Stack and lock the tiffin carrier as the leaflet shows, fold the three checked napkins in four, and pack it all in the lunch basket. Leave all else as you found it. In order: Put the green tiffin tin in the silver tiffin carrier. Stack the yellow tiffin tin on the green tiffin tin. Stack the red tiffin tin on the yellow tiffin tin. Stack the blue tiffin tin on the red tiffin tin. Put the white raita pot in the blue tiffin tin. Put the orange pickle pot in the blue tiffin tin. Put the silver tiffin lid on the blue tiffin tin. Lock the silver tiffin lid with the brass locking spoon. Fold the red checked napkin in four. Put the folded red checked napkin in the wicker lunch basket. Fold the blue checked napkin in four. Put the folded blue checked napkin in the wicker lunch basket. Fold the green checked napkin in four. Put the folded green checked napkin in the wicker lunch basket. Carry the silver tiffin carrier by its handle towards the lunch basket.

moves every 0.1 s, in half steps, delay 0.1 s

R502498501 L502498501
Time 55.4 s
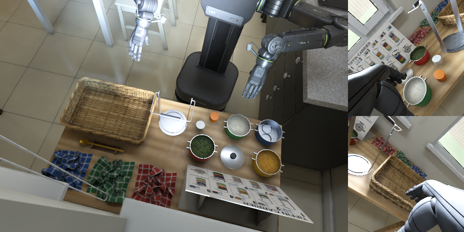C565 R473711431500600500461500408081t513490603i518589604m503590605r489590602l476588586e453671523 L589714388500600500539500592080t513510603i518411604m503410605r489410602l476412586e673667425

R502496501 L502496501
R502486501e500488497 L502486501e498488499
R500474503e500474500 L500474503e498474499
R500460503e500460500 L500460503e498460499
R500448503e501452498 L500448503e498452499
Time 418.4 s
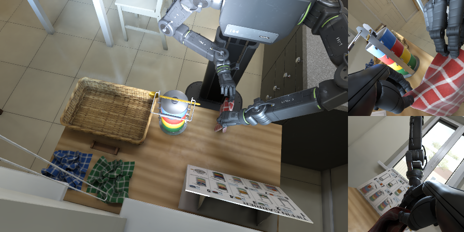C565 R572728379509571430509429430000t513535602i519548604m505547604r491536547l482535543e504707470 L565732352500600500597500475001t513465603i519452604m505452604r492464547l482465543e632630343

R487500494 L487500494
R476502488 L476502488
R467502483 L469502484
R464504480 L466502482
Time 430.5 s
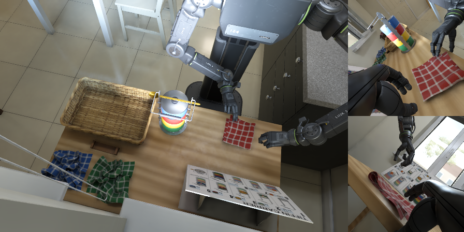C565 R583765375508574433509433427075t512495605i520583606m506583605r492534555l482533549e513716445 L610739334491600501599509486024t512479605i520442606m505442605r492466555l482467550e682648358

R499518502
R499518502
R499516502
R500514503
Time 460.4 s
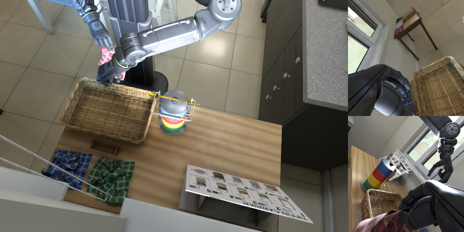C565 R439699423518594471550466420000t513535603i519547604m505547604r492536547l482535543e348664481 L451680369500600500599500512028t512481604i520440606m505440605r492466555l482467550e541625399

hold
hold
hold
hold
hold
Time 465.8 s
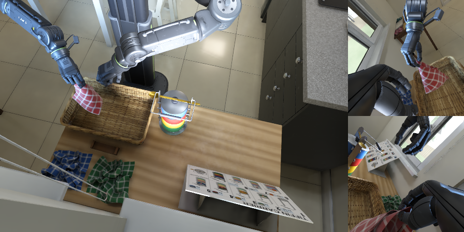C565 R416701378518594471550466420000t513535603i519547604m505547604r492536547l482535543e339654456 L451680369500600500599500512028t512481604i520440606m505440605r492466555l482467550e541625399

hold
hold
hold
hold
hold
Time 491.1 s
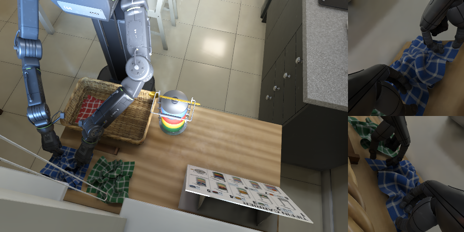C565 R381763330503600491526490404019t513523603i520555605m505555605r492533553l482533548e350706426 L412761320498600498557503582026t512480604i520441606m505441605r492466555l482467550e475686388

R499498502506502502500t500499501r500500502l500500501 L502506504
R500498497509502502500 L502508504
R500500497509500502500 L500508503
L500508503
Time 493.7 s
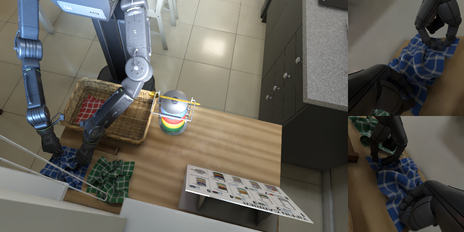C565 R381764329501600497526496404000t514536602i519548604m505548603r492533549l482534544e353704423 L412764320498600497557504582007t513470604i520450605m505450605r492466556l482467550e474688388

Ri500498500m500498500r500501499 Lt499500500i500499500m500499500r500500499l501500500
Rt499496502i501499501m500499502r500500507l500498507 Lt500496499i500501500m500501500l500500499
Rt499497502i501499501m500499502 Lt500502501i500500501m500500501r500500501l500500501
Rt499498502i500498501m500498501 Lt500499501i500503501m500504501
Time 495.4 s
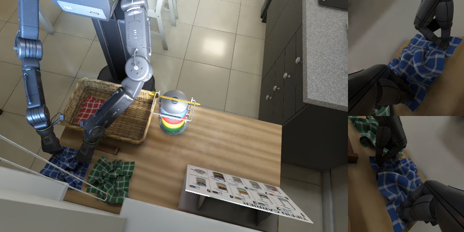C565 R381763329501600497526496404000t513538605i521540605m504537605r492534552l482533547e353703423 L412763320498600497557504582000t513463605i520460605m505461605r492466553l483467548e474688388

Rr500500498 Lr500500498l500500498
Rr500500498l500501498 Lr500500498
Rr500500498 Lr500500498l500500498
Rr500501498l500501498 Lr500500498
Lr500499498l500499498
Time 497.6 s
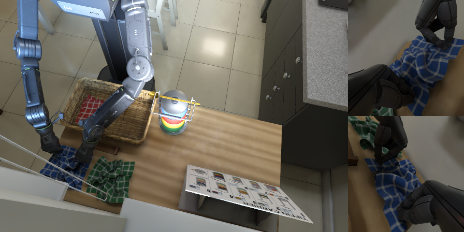C565 R381762330501600497526496404000t513536605i520543606m506541604r492534554l482533548e351704424 L412761320498600497557504582000t512465605i520460605m505459605r492467554l482467549e475687388

Rt499503498m499500500 Lt500496499i500499500
Rt500503499 Lm500501500r500500499l500500499
Ri499497499r500500499l500500499
Rt500504499m500499500r500500498
Rl500500498 Lt500497499i501498500
Rt500503499m501500500
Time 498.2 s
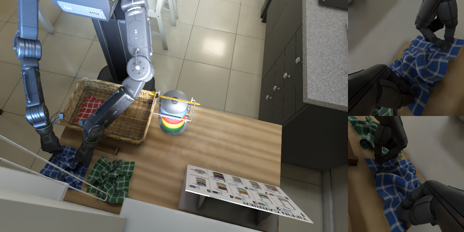C565 R381762330501600497526496404000t513537604i520543606m504540605r492534553l482533548e351704424 L412761320498600497557504582000t512465605i520460605m505459605r492467554l482467549e475687388

Ri499498499 Lm500500499
Rl500500501 Lm500500499
Rl500500501 Lm499500500
Rm499500500 Li500499500m500501500
Rl501500499 Lm500501500
Ri499497499
Rt500504498
Rr500501499
Rm500499499l500501499
hold
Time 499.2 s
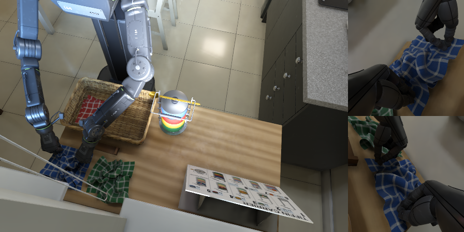C565 R381762330501600497526496404000t513537604i520543606m504541604r492535552l482534547e351704424 L412761320498600497557504582000t512465605i520460605m505459605r492467554l482467549e475687388

Rr500500499
hold
Li501498501
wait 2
Lt499497499
hold
Ri500497499
Li499501500
Lr500499500
Li499501499
Rt500503499 Li499502499
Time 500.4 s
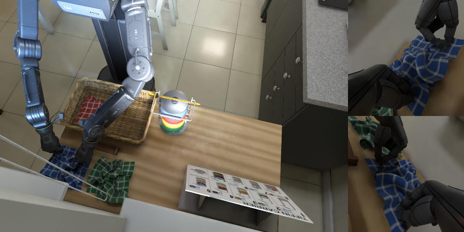C565 R381762330501600497526496404000t513537604i521543606m504541604r492534551l482534546e351704424 L412761320498600497557504582000t512464605i520458606m505459605r492466554l482467549e475687388

Lt500497498r500500499
Lt500496498l501500499
Li499502499r500500498
Ll500500499
R499498502500498500500t500500499i499500500m500502501r500500501l500500501 L499498504500504500500t499499499i500500499m500499500r500499500
R500498503500494500500t499496500i499503500m501505501r500500502 L499498504500508500500t499504500i500497500m500495500r500500502l500500501
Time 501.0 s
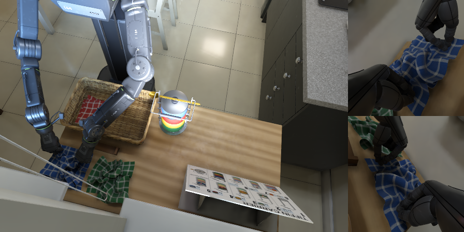C565 R381762330501600497526496404000t513537604i521543606m504541604r492534551l482534546e351704424 L412761320498600497557504582000t512464604i520458605m505458605r492466552l482467548e475687388

R500498503498490499500t499491500i501508500m500509501 L500498506500514500500t499508500i500493500m500492500l500501502
R499498504497488500500t500494501i501505500m500506501r500500502l500500501 L500498506500518500500t499506500i501495500m500494500l500500501
R499498504497486500500t500493500i500507500m500507500l500500501 L500498506500518500500t500507500i500494500m500494500r500500501l500500501
R502498504500486500500t500496500i499504500r500500502l500500501 L498498506500520500500i500495500m500496500r500500501
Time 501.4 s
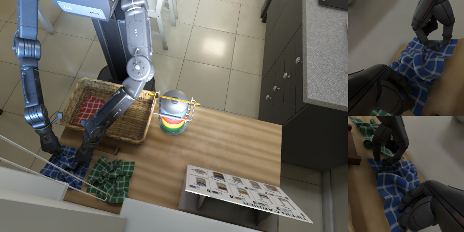C565 R381762330501600496532496405006t513530604i521549606m504548605r492534553l482534548e351704423 L412762321498600497564504577006t511471604i520452605m505451605r492466554l482467549e475686388

R502498504500486500500t500494500i499505500m501506500l500500501 L498498506500520500500t501505501i500495501m500495501
R502498504498486499500t500497501m501503500 L499498507499520502500t501504501i500495501m500496501
R500498503498486499500t500496501i500505500m500504500r500499501 L499498507499520502500t501504500i500496500m500496500
R500498503498484499500t500497500m500503500 L499498507499520502500i500497500m500497500
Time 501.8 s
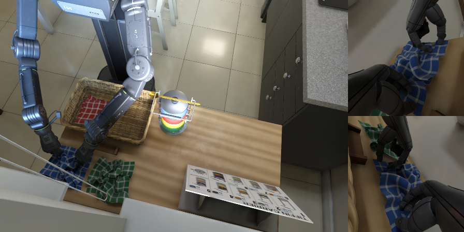C565 R381762330502600496540495408017t512524604i520554606m505554605r492534555l482534549e350703423 L412762321497600497572504569018t512476605i520446606m505446606r492466555l482467550e475686388

R502498504500484500500t500495500i500505500m500505500l501499501 L498498506500520500500t500503500i500496500m500496500
R502496504499486502500t500498500i500502500m500502500 L499498504500518500500t500503500e490504502
R499498504499490502500t500496500i500503500m500504500 L499498507500516500500t500503500i500497500m500497500
R499498504498492499500 L500496506499512502500
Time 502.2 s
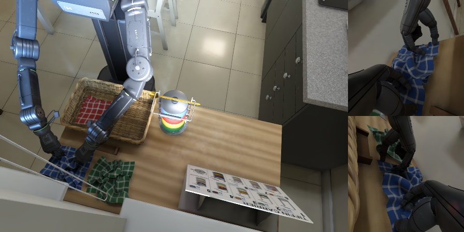C565 R381762330502600495548495412025t512520605i520559605m505558605r492533556l482533550e350702422 L412762321496600497580505560025t512480604i520442605m505442606r492466555l482467550e475687388

Rm500502500 L499496504
hold
hold
hold
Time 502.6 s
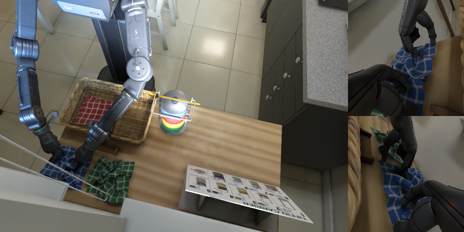C565 R381762330503600495550494414030t512518604i520560605m505561605r492533556l483533550e350702422 L411762322496600497582505557028t512481604i520441605m505440605r492466555l482467550e475688388

R499498502 L499500504
R496498499497502500500 L499504504
R494498498494506498500 L500506503
R493498496493508496500 L500506503
R493500496 L500504503
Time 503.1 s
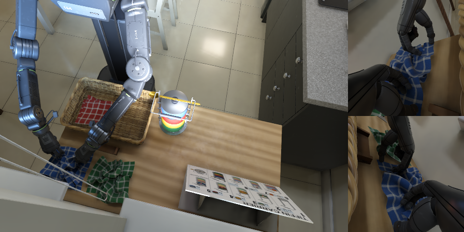C565 R380762329504600493548492413030t512518604i520560605m505561605r492533556l483533550e350702422 L411763322496600497582505556028t512481604i520441605m505440605r492466555l482467550e474688388

R493502496496506499500 L499504504
R496506499497504497500
R499506502498502499500
R499506504
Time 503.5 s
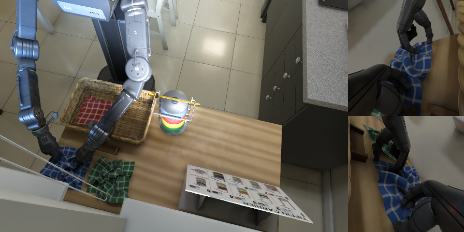C565 R379763328505599491546489412030t512518604i520560605m505561605r492533556l483533550e350703423 L411763322496600497582505557028t512481604i520441605m505440605r492466555l482467550e473689389

L500500503
R500502506 Lt501499501
R501502508 Li500501500m500502500
R502502513 Lt501496499i500503499m500503499
R503502515t501499500 Lt501490498i499506499m500505498r500500498l501500498
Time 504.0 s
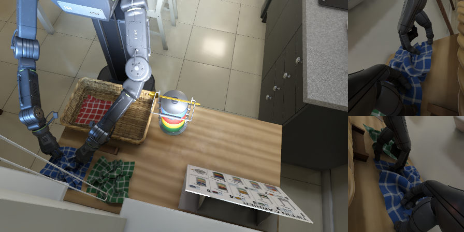C565 R380763328505599491546490412029t512519604i520560605m505561605r492533556l483533550e350703423 L411763322496600497582505557027t512481605i520441605m505441605r492466555l482467550e473689389

R506502518 Lt501489497i499506499m500506498
R504502519 L500500503500500500500m500504499r500500498
R504502519 L500498503t500495499i500503500m500503500r500500498l501500498
R504502519t502497501 Li500502500r500500498
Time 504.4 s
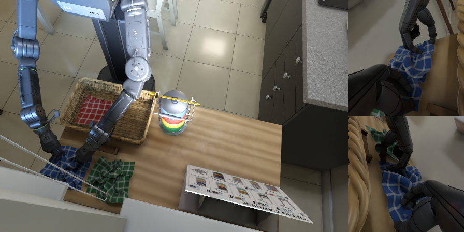C565 R380763331505599491546490412028t512520604i520560605m505561605r492533556l483533550e348705425 L411764322496600497582505556011t513470602i519447604m505447603r492466553l482467548e473689389

R506500518 Lt500498500i500502500m500502500r500500498l500500498
R506502518t502496501 Lt499507502i501497501m500498501r500500503l499500503
R504502517 Lt500503501i500500501m500500501
R501502514 Lt500505502i500499501m500499501
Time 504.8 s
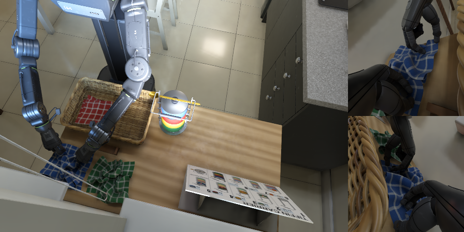C565 R381763333505599491546489412029t513519604i520560605m505561605r492533556l483533550e347707427 L411764322496600497582505556008t513469602i519449605m505448604r492466552l482467547e473689389

Lt500499500i500501499
R500502506 Lt500494499i500503499m500503499r500500498l501500499
Lt501493498i500504499l501500498
Rt501496501 Lr500500498
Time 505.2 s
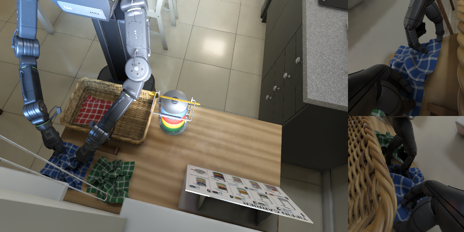C565 R381763334505599491546490412029t513519604i520560605m505561605r492533556l483533550e346708428 L411764322496600497582505556009t513470603i520449605m505448605r492466555l482467549e473689389

Lt500499500i500501500r500500498l501500498
Lt499508502i500496501m500497501r500500502l500500502
Lr500500502
R500496503t500496500 L500492503
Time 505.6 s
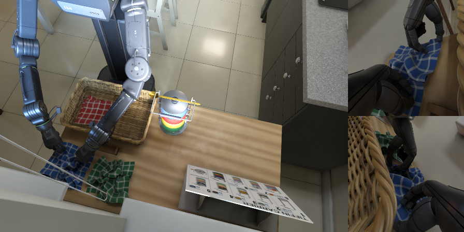C565 R382763334505599491546490412030t513518605i520560605m505561605r492533556l483533550e346708428 L411764322496600497582505556007t513470603i520450605m505449604r492466553l482467548e473689389

R499490502 L502486504t500505501i500498500m500498500r500500501
R499490502500502500500 L500486503500498500500m500499500
R497492500500504500500t500501500 L500490503500496500500t500504500i500497500m500497500
R496496502500508500500t500503500 L500494500500492500500
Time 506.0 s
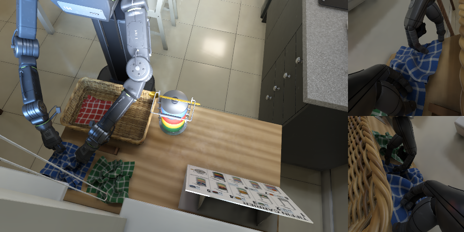C565 R381762334504599491545490411033t513515605i520560605m505561605r492533556l483533550e346708429 L412762322496600497582505557017t513476604i520446605m505446605r492466555l482467550e474688388

R496498502500510500500 L500496500500488500500t500503500i500497500m500497500
R496498502502510501500 L500498500500486500500t500503500i500497500m500497500
R496498502502510501500t500501500 L500498500500484500500t500503500i500496500m500497500
R496498502502512501500 L501496498500484500500t500503500i500496500m500496500
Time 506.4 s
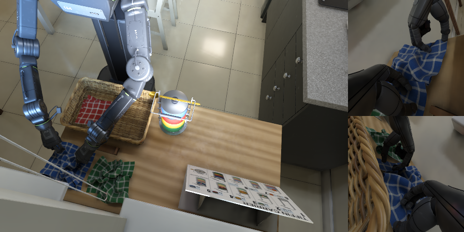C565 R381762334504600491540491409030t513517605i520560605m505561605r492533556l483533550e346708429 L412762321496600497578505563023t512479604i520443605m505443605r492466555l482467550e475687388

R496498502503512500500 L501496498500486500500t500503500
R497498500503512500500 L498496499500486500500t500504500i500497500m500496500e492488494
R497498500502512501500t500501500i500499500m500499500 L500498500500486500500i500497500
R496498502502512501500 L500498500500486500500t500504500i500496500m500496500
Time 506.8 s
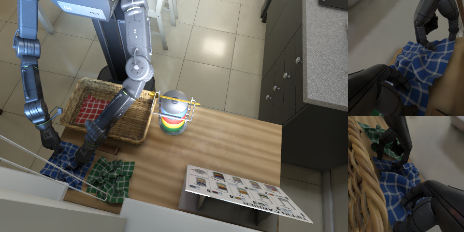C565 R380762334503600493534492406030t513518605i520560605m505561605r492533556l483533550e347709429 L412762320496600497572505569031t512482604i520439605m505438605r492466555l482467550e475686387

R496500502502512501500 L501496498498484499500
R496498502502512501500 L501496498498484499500t500504500i500496500m500496500
R496498502502510501500 L500498500501486498500
R496498502502508501500 L500498500500488500500t500503500i500497500m500497500
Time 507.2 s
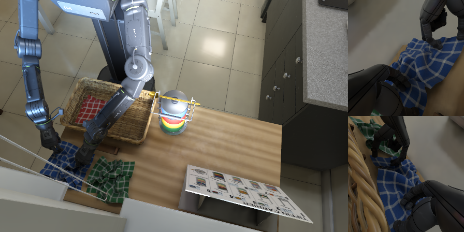C565 R379762334502600494527493404029t513518605i520559605m505560605r492533556l483533550e348709429 L412762319497600497565505576039t512486604i520435605m505434605r492466555l482467550e474684387

R497498500502506501500 L500498500500490500500
R499500502
R499502502500502500500 L500502503
R500504503 L499504504
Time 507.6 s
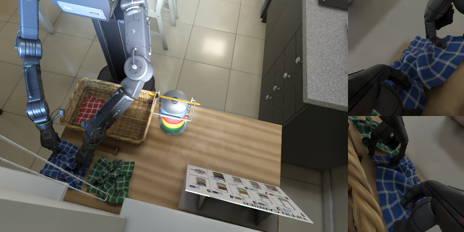C565 R379762334501600494524494403029t513518605i520559605m505560605r492533556l483533550e349709429 L412762319497600497561504579043t512488604i520433605m505432605r492466555l482467550e474684387

R500506503 L499506504
R500506503 L499506504
R500506503 L500506503
R500504503 L500504503
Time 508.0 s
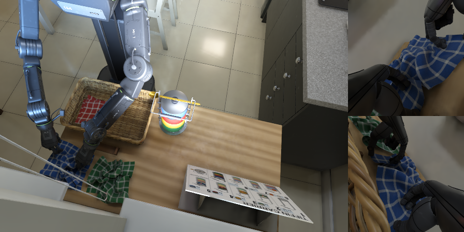C565 R379763334501600494523494403029t513519605i520559605m505560605r492533556l483533550e349709429 L412763319497600497561504579044t512489604i520433605m505432605r492466555l482467550e473685387

R500506503 L500504503
hold
R499506502
Lt501501501
Rt500500499
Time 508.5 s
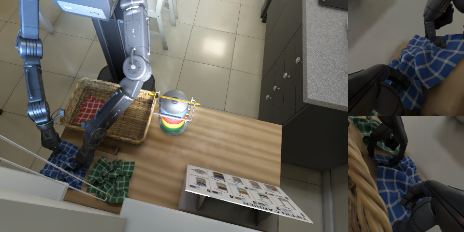C565 R379763334501600494523494403028t512519605i520559605m505560605r492533556l483533550e350709429 L412764319497600497561504579043t512488604i520433605m505432605r492466555l482467550e472686387

hold
Rt500501500 Lt501500500i500501500m500501500
Ri500499500 Lt501500500
Rt501505499i499496499m500497499r500501499
Rt501510499i499494499m500495499r500500497l500500498
Rt501510498m500495499 Lt501498500
Rt501508499i500496499m500496499 Lt501494500i500503500m500503500l500500499
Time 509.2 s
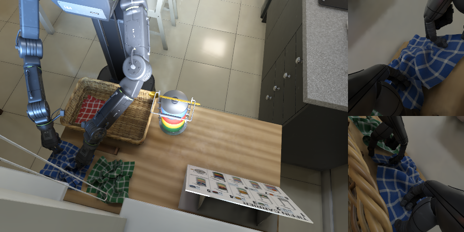C565 R379763334501600495523494403022t513522603i520556605m505557604r492534555l482533549e350709429 L412763319497600497561504579042t512488604i520433605m505433605r492466555l482467550e472685387

Rt500503500i500498500m500498500r500500498l500500498 Lt501489499i500505500m500505500r500500497l500500498
Rt500499501r500500498 Lt501488499i500505500l501500498
Rt500497501 Lt501489498i500505499m500505499l501500498
Rt500496501i500502501m500501501 Lt501493499i500504499m500504499r500500498l501500498
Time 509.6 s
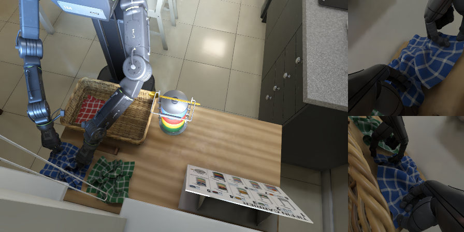C565 R379764334501600494523494403011t513529603i519552604m505554604r492533552l482533547e350709429 L412764319497600497561504579031t512481604i520438605m505437605r492466553l482467548e473685387

Rt499494502i500504501m500503501r500500502l500500501 Lt500507501i500498500m500499500r500500503l500500502
Rt499493502i500505501m500504501r500501503l500500503 Lt500511502m500497501
Rt499492501 Lt500513502
Rt499491501r500500502 Lt500511502l500500501
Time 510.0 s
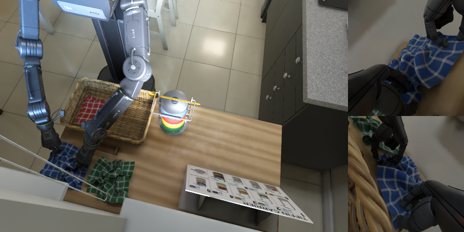C565 R379763334501600494523494403016t513527604i519556605m505556605r492533553l482533548e350709429 L412764319497600497561504579028t513479603i520438605m505438605r492466554l483467549e472686387

Rt500491501l500500501 Lt500510501
Lt500509500
Lt500503500i500501500m500502500
Rt500494502i500499500 Lt500494499
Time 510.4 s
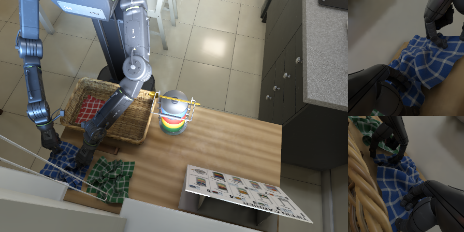C565 R379763334501600494523494403022t513523604i519558606m505558605r492533555l482533550e350709429 L412763319497600497561504579035t513485605i520437605m505437605r492466555l482467550e472685387

Lt500488499i500503500m500504499r500500498l500500498
Lt500486498i500504500
Rt500498501i500498500m500499500 Lm500503499r500500497l501500498
Rt500498500i501500500 Lt501492499i500504500m500503500l501500498
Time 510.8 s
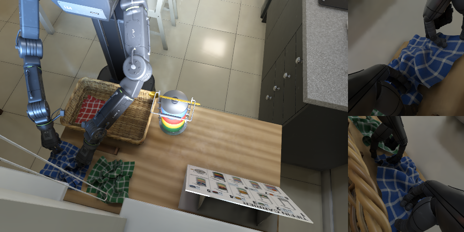C565 R379763334501600494523494403023t512522605i519557606m505558605r492533555l482533550e350709429 L412764319497600497561504579025t513478604i520440605m505441604r492466554l482467548e473686387

Lt500497500m500503500r500500498
Rt500501500i500500499m500499500 Lt500496500i500503500m500503500r500500498l500500498
Rm500499500 Lt500498500m500503500r500500498l500500498
Rt500502500i500498500 Lt500496499i500503499m500503499r500500498
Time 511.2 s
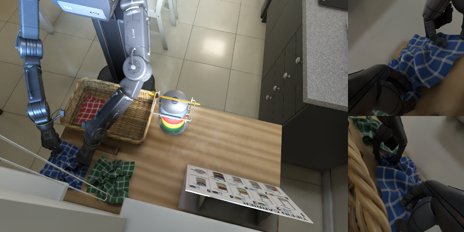C565 R379763334501600494523494403022t512522604i520556605m505557605r492533555l482533550e350709429 L412764319497600497561504579014t513471603i520444605m505444604r492466551l483467546e473686387

Rt501506499i500496500m500497499r500501499l500500499 Lt500499500i500502500m500502500r499500498l500499498
Rt501511497i499494499m500495498r500500497l501500498 Lt500501500i500501500r499499499l500499499
Ri499494498m500495498 Lt500502501m500500501l500499500
Rr500500498l501500498 Lt500499500i500501500m500501500
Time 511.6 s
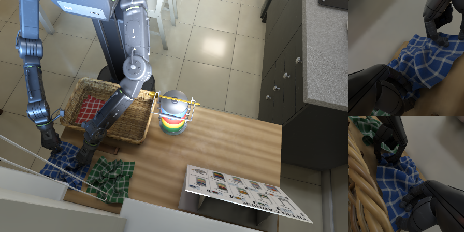C565 R379763334501600495523494403013t513527604i520552605m505553604r492534554l482533549e350709429 L412764319497600497561504579010t513469603i520446605m505446604r492466549l482466544e472686387

Rt500502500i500498500r500500498l500500498 Lt500500501
Rt500499501i500500501m500500501r500500498l500500498 Lr500499501l500500501
Rr499500498l500500498 Lt500499500m500501500
Rt500497501 L500500503
Rr500501499l500501499 Lt500501500
